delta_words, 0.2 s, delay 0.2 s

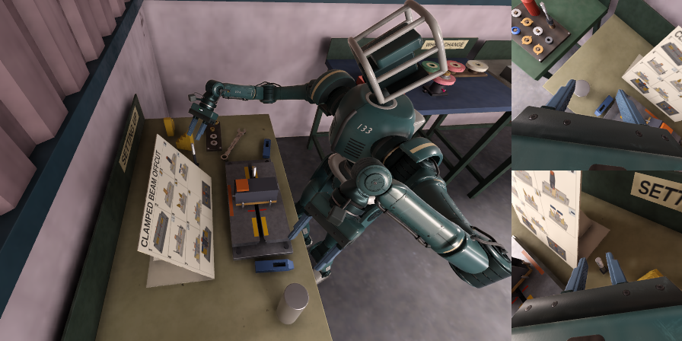R -220 719 818, -40 69 -60, -83 0 56, 34. L 140 533 245, -47 81 -34, -59 0 81, 74. Base. Camera 896, 4 75 66, 100 -5 0

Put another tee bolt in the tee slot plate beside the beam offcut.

R left 11 down 54 near 16 tipaway 0 B500500500
